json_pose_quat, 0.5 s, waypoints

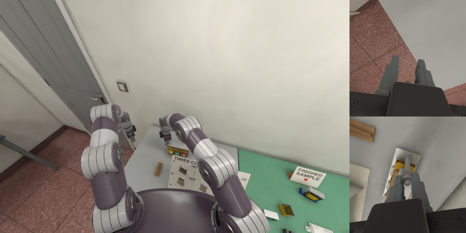R 495 95 158, 0 1 -100, 94 33 0, 17. L 495 352 170, 0 0 -100, -82 -57 0, 31. Base. Camera 26 8 905, 70 4 -71, 6 -100 0
{"right": {"position": [0.495, 0.095, 0.158], "rotation": [0.003, -0.579, -0.815, -0.001], "gripper": 0.017}, "left": {"position": [0.495, 0.352, 0.170], "rotation": [0.000, -0.885, 0.465, 0.000], "gripper": 0.031}, "base": [0.000, 0.000, 0.000]}

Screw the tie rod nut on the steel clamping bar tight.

{"right": {"position": [0.497, 0.093, 0.160], "rotation": [0.002, -0.328, -0.945, 0.000]}, "left": {"position": [0.494, 0.352, 0.171]}}
